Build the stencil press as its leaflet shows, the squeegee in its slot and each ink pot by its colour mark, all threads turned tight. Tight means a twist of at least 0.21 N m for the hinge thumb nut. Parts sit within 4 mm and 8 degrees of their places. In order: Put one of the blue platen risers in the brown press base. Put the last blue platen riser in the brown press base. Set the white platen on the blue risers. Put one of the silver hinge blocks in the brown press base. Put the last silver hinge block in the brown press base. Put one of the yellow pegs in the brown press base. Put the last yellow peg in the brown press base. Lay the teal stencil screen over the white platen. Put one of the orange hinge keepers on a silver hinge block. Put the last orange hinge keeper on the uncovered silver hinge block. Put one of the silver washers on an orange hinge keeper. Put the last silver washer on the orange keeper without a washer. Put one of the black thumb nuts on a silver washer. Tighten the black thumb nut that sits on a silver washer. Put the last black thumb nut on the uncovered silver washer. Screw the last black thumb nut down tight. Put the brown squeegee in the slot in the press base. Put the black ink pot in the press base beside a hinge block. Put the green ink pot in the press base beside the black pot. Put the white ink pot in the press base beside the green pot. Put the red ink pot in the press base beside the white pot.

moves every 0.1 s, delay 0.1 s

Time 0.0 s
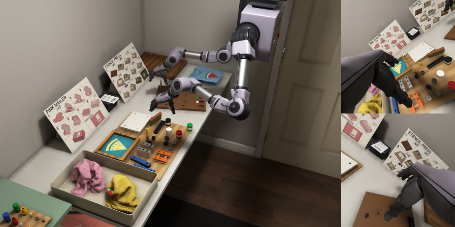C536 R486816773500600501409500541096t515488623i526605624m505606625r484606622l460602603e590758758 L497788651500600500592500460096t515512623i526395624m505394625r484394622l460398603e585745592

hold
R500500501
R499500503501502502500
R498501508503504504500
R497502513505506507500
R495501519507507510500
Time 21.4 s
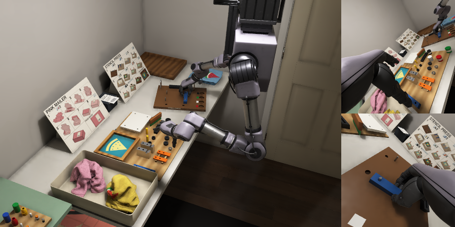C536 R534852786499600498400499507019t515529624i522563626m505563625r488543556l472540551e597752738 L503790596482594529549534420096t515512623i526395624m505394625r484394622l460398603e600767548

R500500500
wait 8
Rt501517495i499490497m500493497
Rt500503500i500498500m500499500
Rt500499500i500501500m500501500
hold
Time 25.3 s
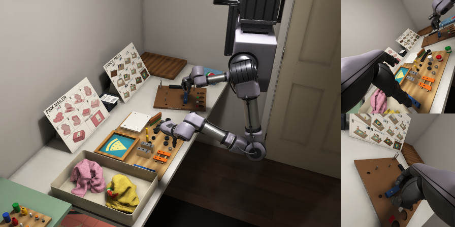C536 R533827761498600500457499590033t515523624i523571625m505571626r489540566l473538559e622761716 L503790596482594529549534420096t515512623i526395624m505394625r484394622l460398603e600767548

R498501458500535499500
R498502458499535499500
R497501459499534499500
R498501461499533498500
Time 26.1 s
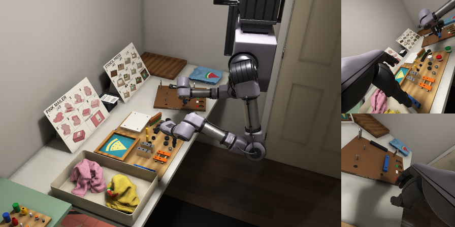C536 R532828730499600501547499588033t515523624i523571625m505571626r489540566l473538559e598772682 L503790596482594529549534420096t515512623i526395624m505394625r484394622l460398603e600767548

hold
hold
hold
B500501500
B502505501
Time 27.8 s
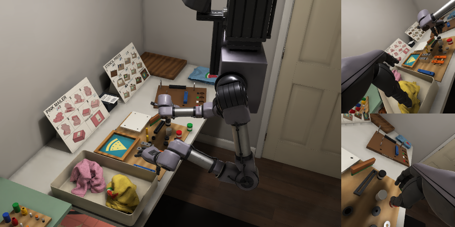C536 R504828679500600500546500589033t515523624i523571625m505571626r489540566l473538559e571772634 L482790545481594529553534423096t515512623i526395624m505394625r484394622l460398603e581767502

B523569511
B522568511
B522566510
B521564510
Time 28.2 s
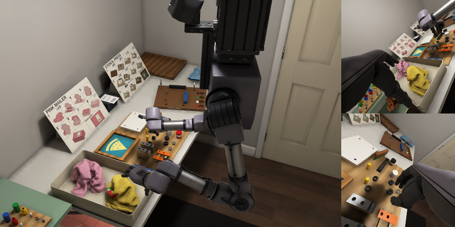C536 R489828648500600500543500590033t515523624i523571625m505571626r489540566l473538559e557772606 L471790514480594528556534425096t515512623i526395624m505394625r484394622l460398603e572767474

B520558509
B518552509
B516547508
B513539506
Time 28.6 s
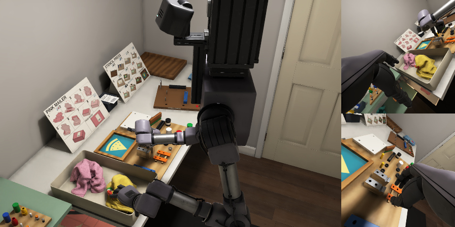C536 R476828622500600500541500591033t515523624i523571625m505571626r489540566l473538559e546773581 L462790487479594527558534426096t515512623i526395624m505394625r484394622l460398603e564767450

B511532505
B508524504
B505516503
B503508501
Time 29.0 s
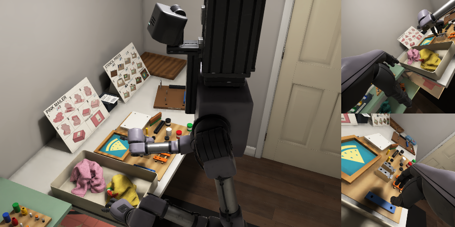C536 R470828608500600500539500592033t515523624i523571625m505571626r489540566l473538559e540772567 L458790473479594527559534427096t515512623i526395624m505394625r484394622l460398603e560767436

hold
hold
hold
hold
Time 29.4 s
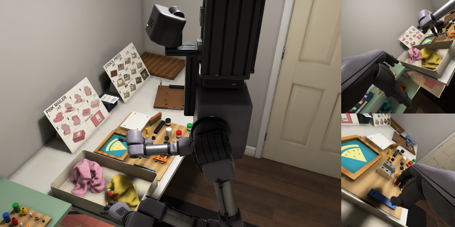C536 R469828605500600500539500592033t515523624i523571625m505571626r489540566l473538559e539772565 L457790470479594527559534427096t515512623i526395624m505394625r484394622l460398603e559767435

hold
R500512500
R501525500
R501537499
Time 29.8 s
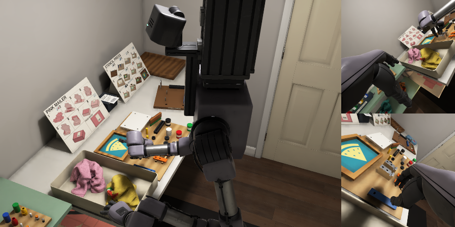C536 R469831605500600500539500592033t515523624i523571625m505571626r489540566l473538559e539772565 L457790470478594527559534427096t515512623i526395624m505394625r484394622l460398603e560767435

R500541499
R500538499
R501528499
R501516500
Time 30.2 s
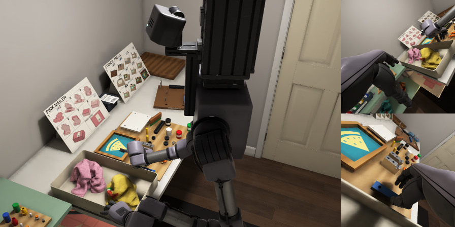C536 R469846604500600500539500592033t515523624i523571625m505571626r489540566l473538559e535772565 L457790470478594527559534427096t515512623i526395624m505394625r484394622l460398603e559767435

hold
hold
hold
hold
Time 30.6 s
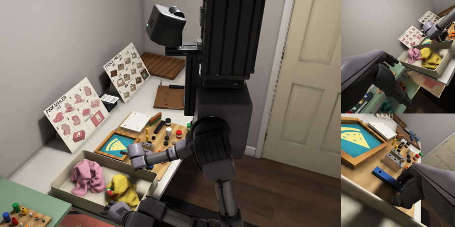C536 R469849604500600500539500592033t515523624i523571625m505571626r489540566l473538559e534772565 L457790470478594527559534427096t515512623i526395624m505394625r484394622l460398603e559767435

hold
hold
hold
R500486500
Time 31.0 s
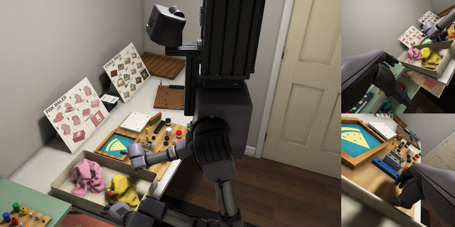C536 R469849604500600500539500592033t515523624i523571625m505571626r489540566l473538559e534772565 L457790470478594527559534427096t515512623i526395624m505394625r484394622l460398603e559767435

R500474500500498500500t500498500i500501500m500502500
R500476500500488500500
R501487501500476500500
R502493502500468500500
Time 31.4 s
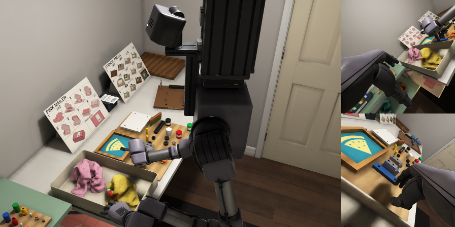C536 R469841605500600500533500594035t515522624i523572625m505572626r489540566l473538559e538772565 L457790470478594527559534427096t515512623i526395624m505394625r484394622l460398603e559767435

R502495504500466500500
R502496505500464500500
R503498507500464500500
R504499507500464501500
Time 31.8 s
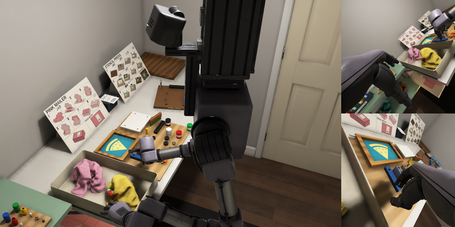C536 R470839606500600500486500599036t515521624i523572625m505573626r489540566l473538559e551772567 L457790470479594527559534427096t515512623i526395624m505394625r484394622l460398603e559767435

R504500508500463501500
R503501507500463501500
R503501507499463500500
R503501507499463500500
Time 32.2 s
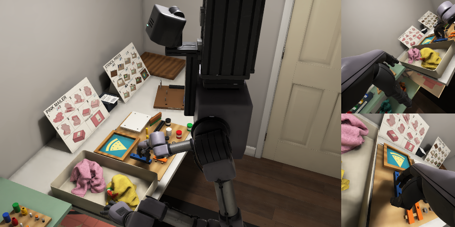C536 R471839609500600500434500575036t515521624i523572625m505573626r489540566l473538559e563768576 L457790470479594527559534427096t515512623i526395624m505394625r484394622l460398603e559767435

R503501508500464501500
R503500508500464501500
R504500508499464500500
R503500508499464500500
